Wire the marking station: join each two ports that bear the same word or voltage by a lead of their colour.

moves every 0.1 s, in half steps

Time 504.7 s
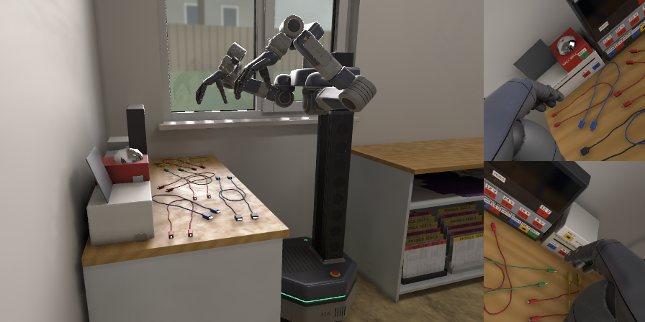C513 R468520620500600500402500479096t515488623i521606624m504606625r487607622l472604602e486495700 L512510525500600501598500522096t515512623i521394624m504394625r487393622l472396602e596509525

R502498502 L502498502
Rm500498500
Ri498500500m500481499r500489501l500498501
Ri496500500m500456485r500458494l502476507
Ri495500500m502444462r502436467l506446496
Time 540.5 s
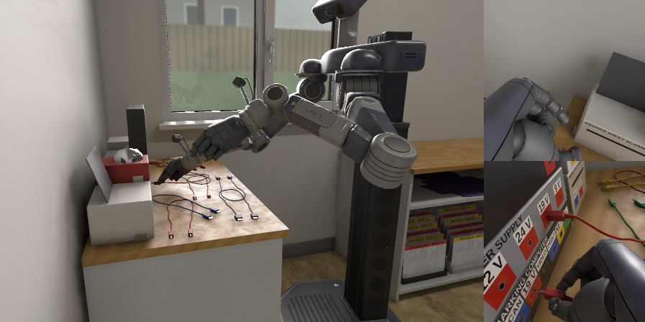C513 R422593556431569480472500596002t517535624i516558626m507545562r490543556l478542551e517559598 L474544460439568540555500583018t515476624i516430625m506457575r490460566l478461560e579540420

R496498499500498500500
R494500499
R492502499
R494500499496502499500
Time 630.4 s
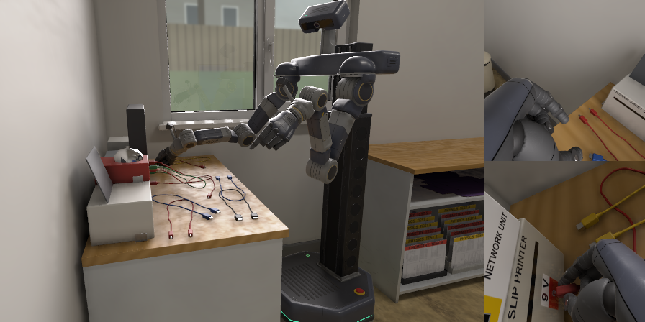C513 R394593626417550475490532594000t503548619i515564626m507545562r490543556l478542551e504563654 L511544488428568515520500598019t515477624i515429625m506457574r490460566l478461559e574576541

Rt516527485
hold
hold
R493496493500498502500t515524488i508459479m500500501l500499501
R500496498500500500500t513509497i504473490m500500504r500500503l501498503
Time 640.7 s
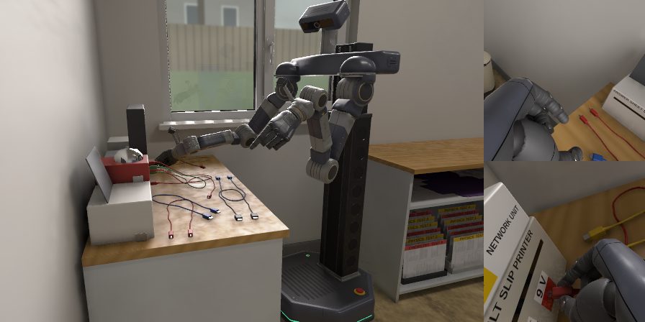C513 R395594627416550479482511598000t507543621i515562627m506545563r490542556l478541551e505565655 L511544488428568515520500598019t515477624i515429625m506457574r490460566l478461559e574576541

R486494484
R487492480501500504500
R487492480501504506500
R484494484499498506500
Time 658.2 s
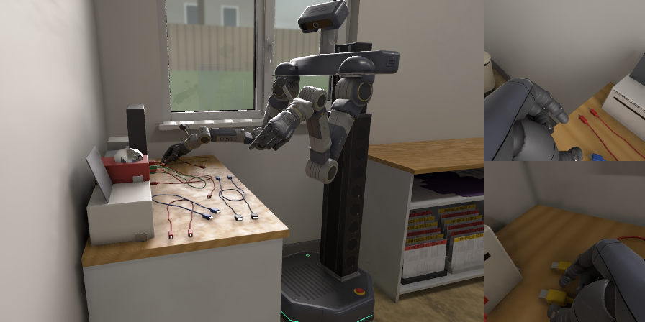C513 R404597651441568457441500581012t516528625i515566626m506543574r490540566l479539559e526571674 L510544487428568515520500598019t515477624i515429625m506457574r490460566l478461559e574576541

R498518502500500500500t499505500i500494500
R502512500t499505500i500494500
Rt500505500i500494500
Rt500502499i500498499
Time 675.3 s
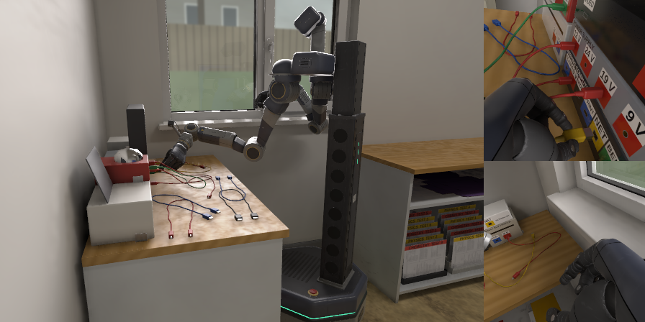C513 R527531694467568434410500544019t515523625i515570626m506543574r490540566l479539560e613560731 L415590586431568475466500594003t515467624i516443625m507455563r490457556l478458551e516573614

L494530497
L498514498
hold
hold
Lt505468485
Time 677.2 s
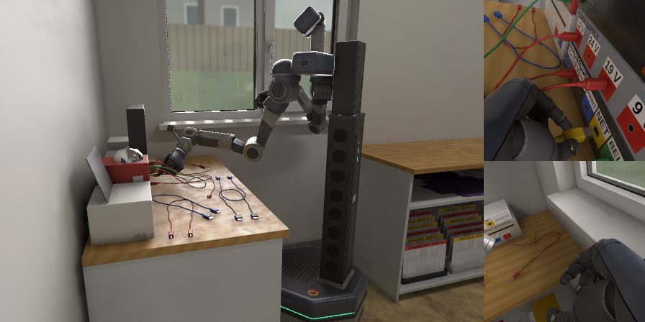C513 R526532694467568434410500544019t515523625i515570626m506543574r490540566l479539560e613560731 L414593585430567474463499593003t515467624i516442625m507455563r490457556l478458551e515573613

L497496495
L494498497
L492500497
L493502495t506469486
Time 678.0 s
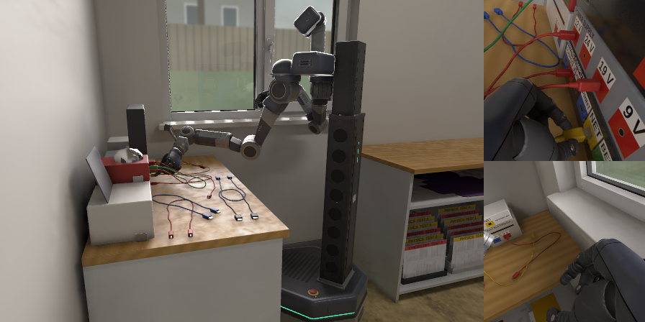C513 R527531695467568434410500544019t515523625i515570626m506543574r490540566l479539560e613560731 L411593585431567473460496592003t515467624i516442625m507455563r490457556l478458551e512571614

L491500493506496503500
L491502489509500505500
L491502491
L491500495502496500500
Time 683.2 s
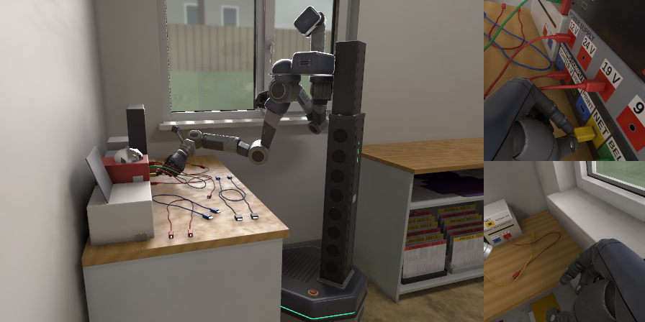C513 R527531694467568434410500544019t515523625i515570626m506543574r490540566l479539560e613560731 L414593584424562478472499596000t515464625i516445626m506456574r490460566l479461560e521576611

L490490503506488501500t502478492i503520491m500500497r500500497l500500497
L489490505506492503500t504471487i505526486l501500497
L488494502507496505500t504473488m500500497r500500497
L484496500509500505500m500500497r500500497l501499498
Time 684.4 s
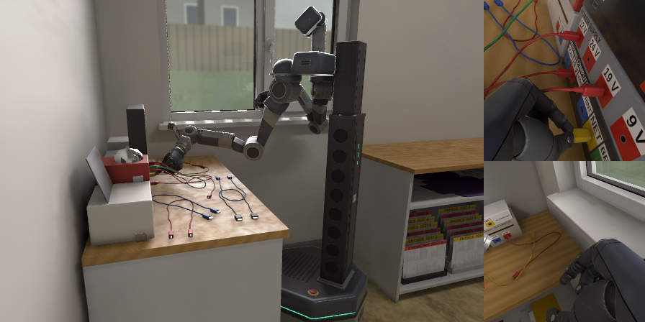C513 R527531695467567434410500544019t515523625i515570626m506543574r490540566l479539560e613560731 L412592585426563476461490592000t513457623i516445626m506456564r490459557l478459552e515572614

L502498498500502500500t504487494i504518492m500500501r500500501l500500501
L504498499t502505500i500499498m500502504r500501504l501502503
L502492498t500518501i497486499m500500508r500501508l500501505
L508488501t500520501i490481500m500499508l500501503
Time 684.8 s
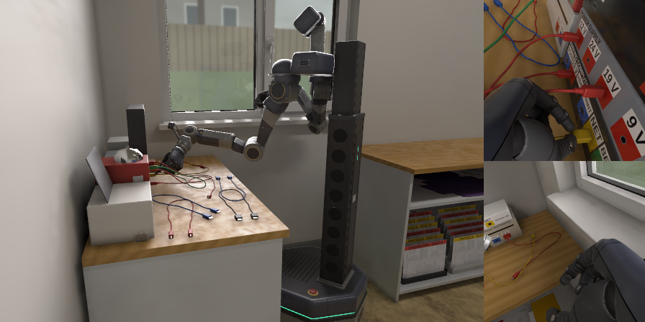C513 R526532694467568434410500544019t515523625i515570626m506543574r490540566l479539560e612560731 L413591585426563476462490592003t515466624i518439625m506457570r490460563l478460556e516573614

L519478507m500499506l500500502
L526458514500508500500t500507500i498494500m500500502r500500502l500500502
L527442522500518500500m500500501
L502436529498534498500i500501500l500500502
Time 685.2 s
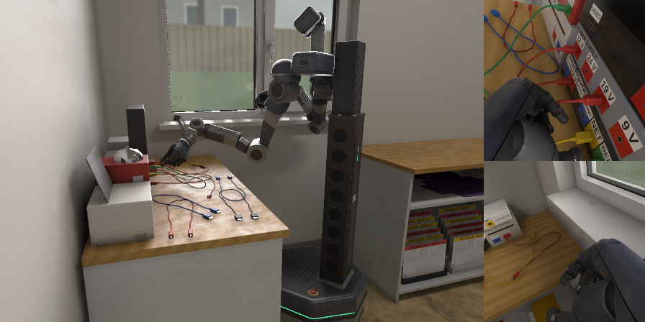C513 R526532694467568434410500544019t515523625i515570626m506543574r490540566l479539560e613560731 L417581589424563484471490595020t515477624i515429625m506456574r490460566l478460558e520575614

L475436533496550497500m500500501
L473442537496556497500t500499500
L488448543496558497500
L503452549496558499500l501500501
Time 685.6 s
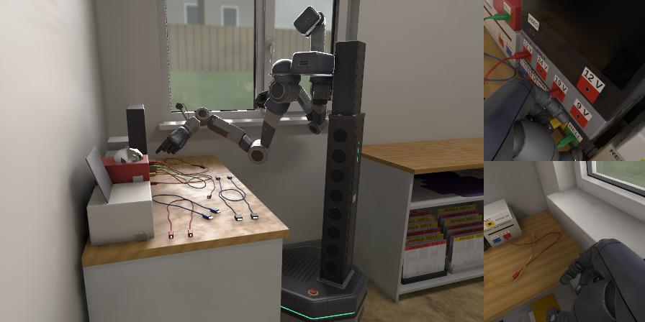C513 R526532694467568434410500544019t515523625i515570626m506543574r490540566l479539560e613560731 L413569600425565514513493599019t515477624i515429625m506457574r490460566l478461559e521576612

L515456553496558499500
L517458553496558499500
L515458553496558499500
L515460554494558499500
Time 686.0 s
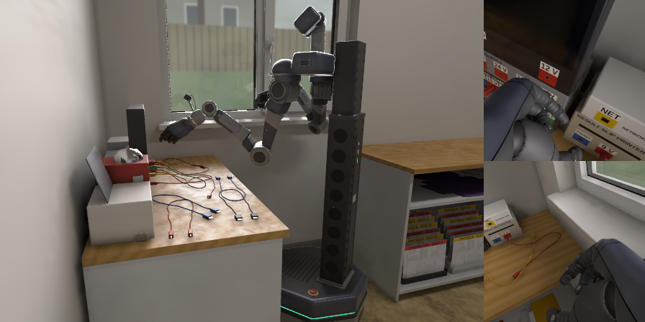C513 R527531694467568434410500544019t515523625i515570626m506543574r490540566l479539560e613560731 L417560613438566543554496584019t515476624i515429625m506457574r490460566l479461560e523577609

L517460555494558499500
L528458558496556499500
L544456562498556502500
L570460568498552502500
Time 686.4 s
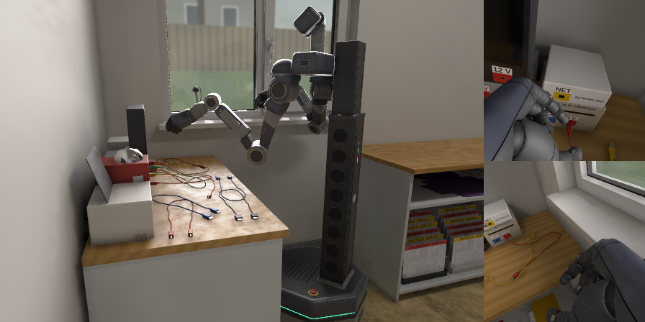C513 R526532694467568434410500544019t515523625i515570626m506543574r490540566l479539560e613560731 L425551627460567562583498555019t515476624i515429625m506457574r490460566l479461560e519576609

L586462566498546502500
L581470557498538502500
L566478547498530500500
L544484532498520500500
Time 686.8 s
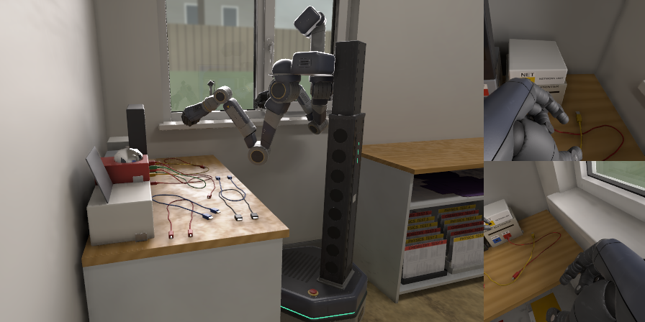C513 R527531694467568434410500544019t515523625i515570626m506543574r490540566l479539560e613560731 L442545640477568569595500532019t515476624i515429625m506457574r490460566l479461560e521576609

L526490518500512500500
L513496506
hold
L500498498500502500500
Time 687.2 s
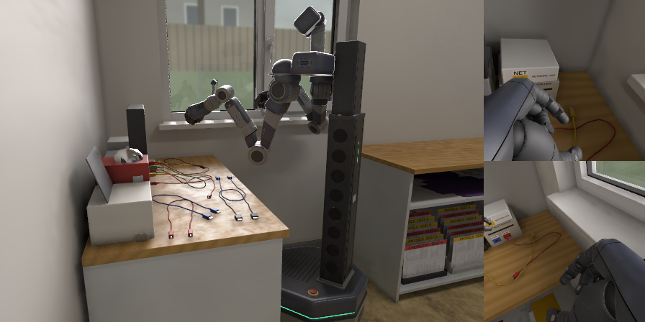C513 R526532694467568434410500544019t515523625i515570626m506543574r490540566l479539560e613560731 L444544641479568570596500528019t515476624i515429625m506457574r490460566l479461560e521576609

hold
L500500498
hold
B500500501
B500500503
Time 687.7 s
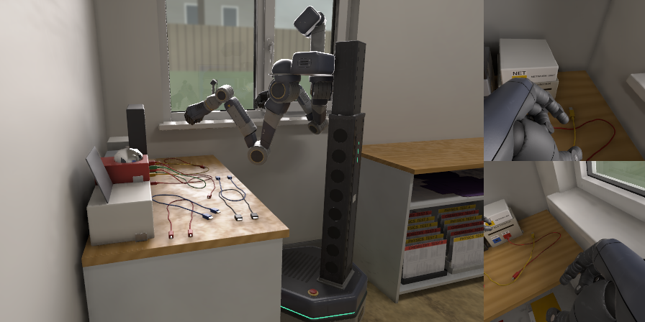C513 R526532694467568434410500544019t515523625i515570626m506543574r490540566l479539560e612560731 L444544641480568570596500528019t515476624i515429625m506457574r490460566l479461560e521576609

B500500505
B500500507
B500500509
B500500511
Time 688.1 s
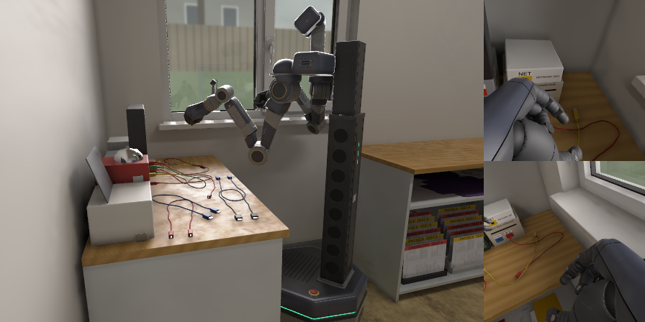C513 R525532693469568433409500542019t515523625i515570626m506543574r490540566l479539560e610560732 L444544638478568570595500530019t515476624i515429625m506457574r490460566l479461560e521576608

B500500512
B500500513
B500500514
B500500516
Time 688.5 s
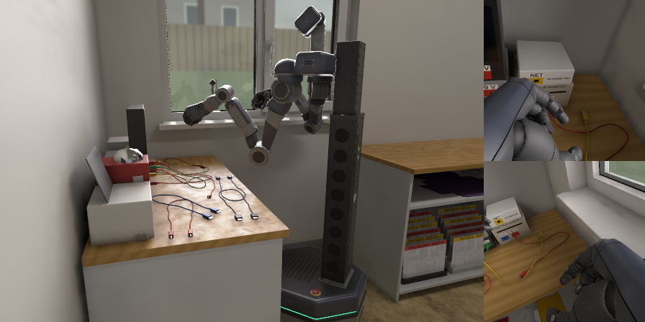C513 R522532690472568432408500539019t515523625i515570626m506543574r490540566l479539560e606560732 L443544632475568569594500533019t515476624i515429625m506457574r490460566l479461560e522576605

B500500517
B500500517
B500500517
B500500517
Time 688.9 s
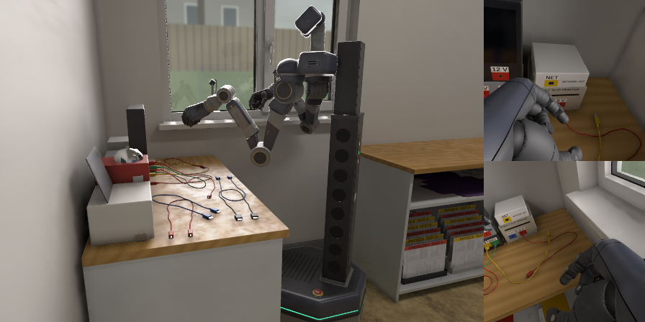C513 R519532687475568431406500534019t515523625i515570626m506543574r490540566l479539560e600560733 L443544625472568567592500538019t515476624i515429625m506457574r490460566l479461560e523576602

B500500517
B500500516
B500500515
B500500514
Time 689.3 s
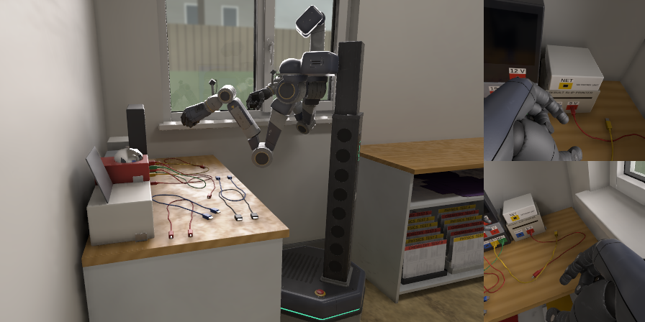C513 R516532683479568429404500529019t515523625i515570626m506543574r490540566l479539560e595560733 L443544617469568566590500543019t515476624i515429625m506457574r490460566l479461560e524576598

B500500514
B500500512
B500500510
B500500509
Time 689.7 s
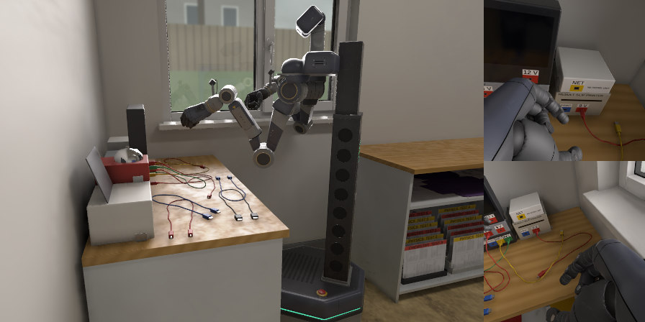C513 R514532680481568429403500526019t515523625i515570626m506543574r490540566l479539560e591560733 L443544612466568565589500546019t515476624i515429625m506457574r490460566l479461560e525576596

B500500507
B500500505
hold
B500500501
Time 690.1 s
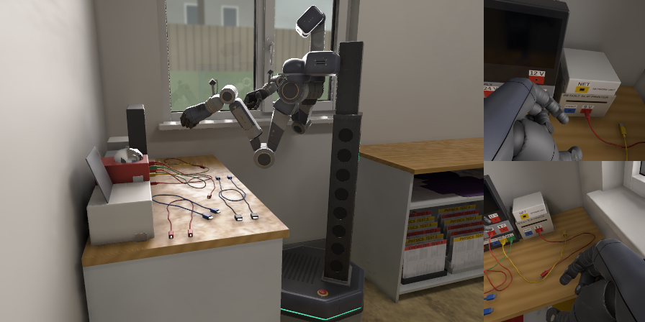C513 R513532679482568428403500524019t515523625i515570626m506543574r490540566l479539560e589560733 L444544609465568564588500548019t515476624i515429625m506457574r490460566l479461560e525576595

hold
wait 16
B499501503
B495507514
B489515530
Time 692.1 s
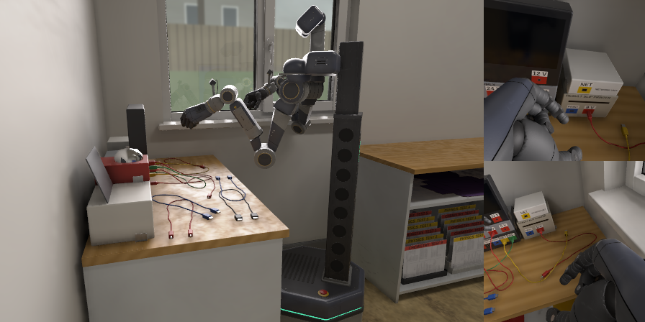C513 R512532678484567428403500522019t515523625i515570626m506543574r490540566l479539560e588560732 L444544607464569563587500549019t515476624i515429625m506457574r490460566l479461560e526576592

B484521541
B484521541
B490515528
B496505512
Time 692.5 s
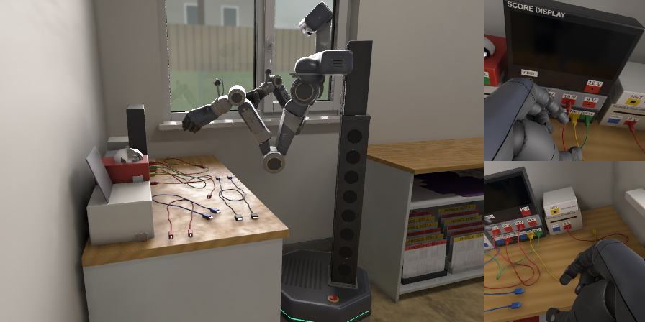C513 R510531656492568427401500511019t515523625i515570626m506543574r490540566l479539560e578560721 L450544578457568560581500559019t515476624i515429625m506457574r490460566l479461560e533576576

B500500509
B501499519
B501501532
B499502544
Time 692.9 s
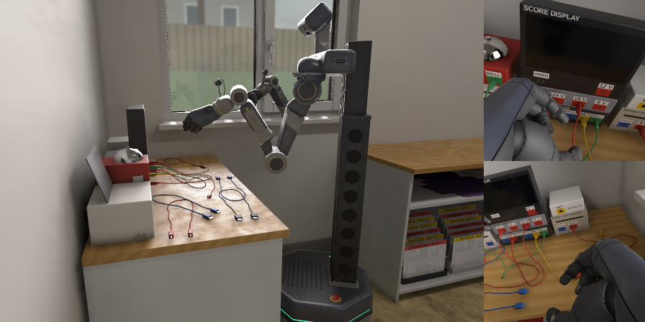C513 R507532654496567426400500506019t515523625i515570626m506543574r490540566l479539560e572560720 L452544573454569556578500563019t515476624i515429625m506457574r490460566l479461560e535576572

B499503554
B499504562
B499504568
B499504572
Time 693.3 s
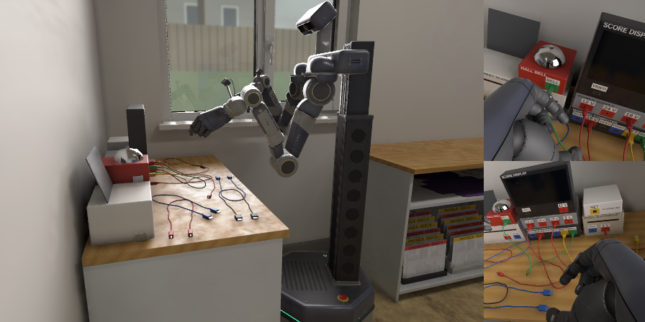C513 R501532635509568427401500487019t515523625i515570626m506543574r490540566l479539560e553560713 L462544545444568547565500576019t515476624i515429625m506457574r490460566l479461560e544576561

B499503575
B499504577
B499504576
B499504572
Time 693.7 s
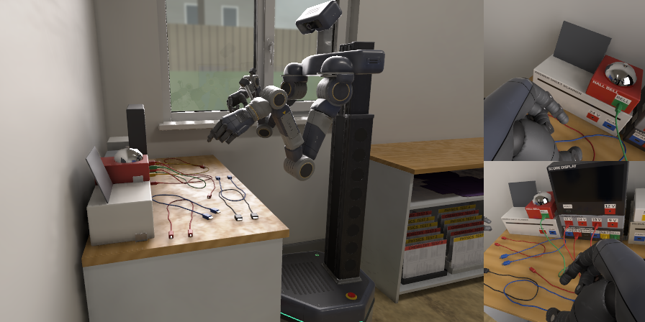C513 R499532611526568431406500465019t515523625i515570626m506543574r490540566l479539560e531560699 L481544515435568533546500589019t515476624i515429625m506457574r490460566l479461560e557576549

B499503567
B499503560
B499503552
B499502542
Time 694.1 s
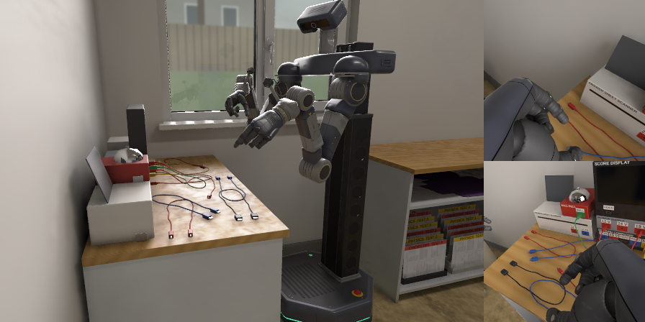C513 R501532592538568437415500448019t515523625i515570626m506543574r490540566l479539560e516560685 L502544494430568521528500596019t515476624i515429625m506457574r490460566l479461560e570576542

B500501532
B500501520
hold
hold
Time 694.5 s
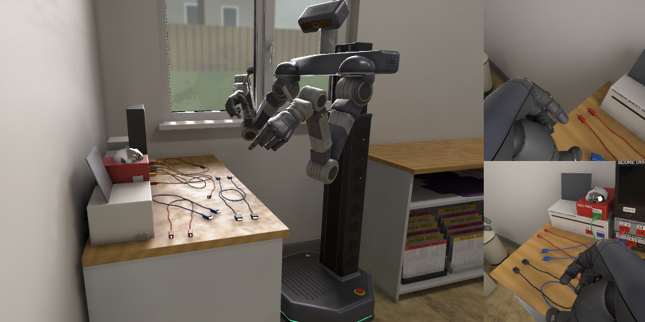C513 R502532585542568440418500442019t515523625i515570626m506543574r490540566l479539560e512560679 L510544487429568516522500598019t515476624i515429625m506457574r490460566l479461560e574576540

hold
hold
hold
hold
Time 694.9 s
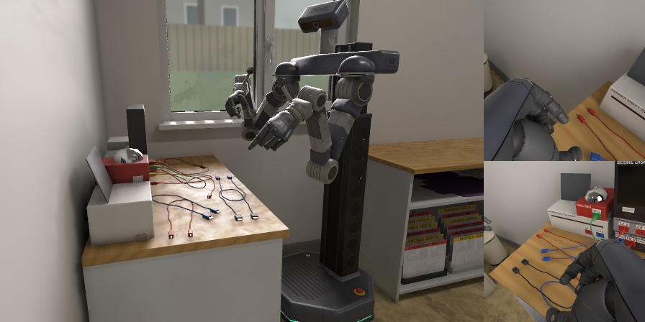C513 R502532586542568440418500443019t515523625i515570626m506543574r490540566l479539560e512560679 L509544488429568516522500598019t515476624i515429625m506457574r490460566l479461560e574576540

R497506508t500501500i500499500
R487514518502498502500
R475526533505496505500
R461538547507496505500
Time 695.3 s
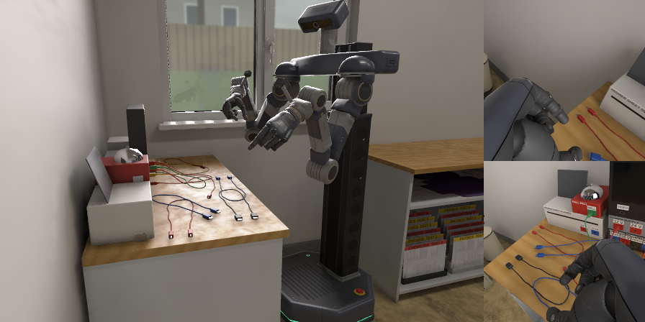C513 R498536591542570442419500441018t515524625i515570626m506543574r490540566l479539560e516562680 L510544488429568516522500598019t515476624i515429625m506457574r490460566l479461560e574576540

R449552564507494505500
R441562575509492507500
R439564579509492507500e543512512
R437564578511494510500e530504514
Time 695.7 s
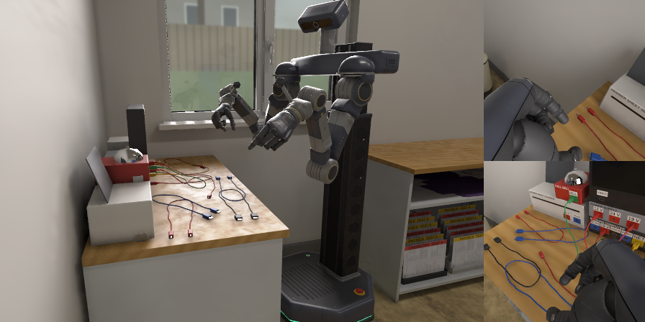C513 R485550607542575449422500437018t515524625i515570626m506543574r490540566l479539560e527567682 L510544488429568516522500598019t515476624i515429625m506457574r490460566l479461560e574576540

R437564576511494510500e518500513
R437566576511492510500e508496513
R437564578511492510500e502492514
R437564576509492509500e496488516
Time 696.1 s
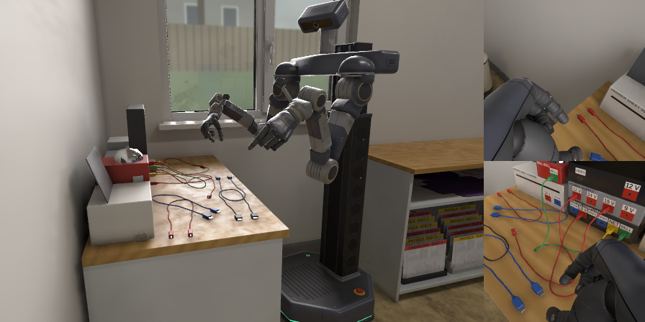C513 R470565625539581456426500433018t515524625i515570626m506543574r490540566l479539560e530567685 L509544488429568516522500598019t515476624i515429625m506457574r490460566l479461560e574576540

R437564576509492509500
R439564577511494510500
R439564577511494510500
R442564573509494509500
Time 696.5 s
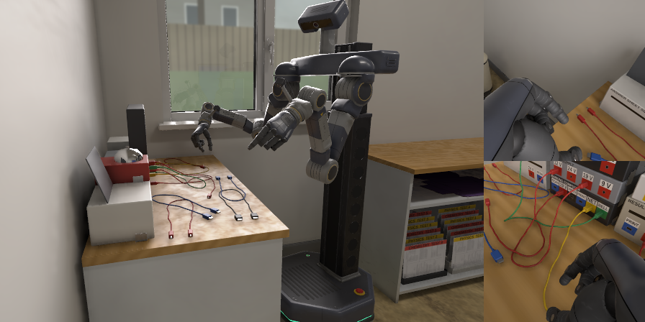C513 R456579642536586464430500429018t515524625i515570626m506543574r490540566l479539560e527563688 L509544488429568516522500598019t515476624i515429625m506457574r490460566l479461560e574576540

R457562553507494509500
R476556531505496507500e492494503
R492542513
R502526502
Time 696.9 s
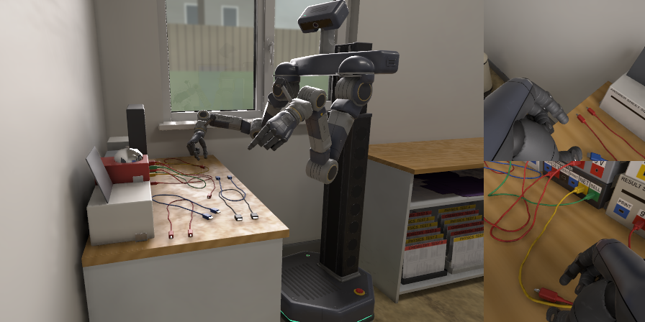C513 R451591648535588467431500427018t515524625i515570626m506543574r490540566l479539560e524562688 L509544488429568516522500598019t515476624i515429625m506457574r490460566l479461560e574576540

R504512499
R504502499502500500500
hold
hold
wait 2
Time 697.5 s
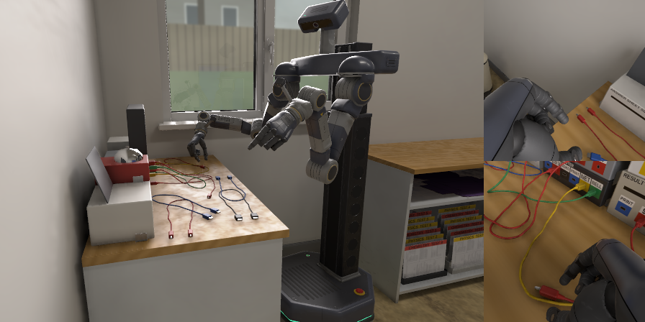C513 R451592648534588468431500427018t515524625i515570626m506543574r490540566l479539560e525562688 L509544488429568516522500598019t515476624i515429625m506457574r490460566l479461560e574576540

R502498498
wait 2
R504508488t500502500i500498500
R503518480t500508498i500493498m500500499r500500499l500500499
R503524478t500504500i500496500m501500500l501500500
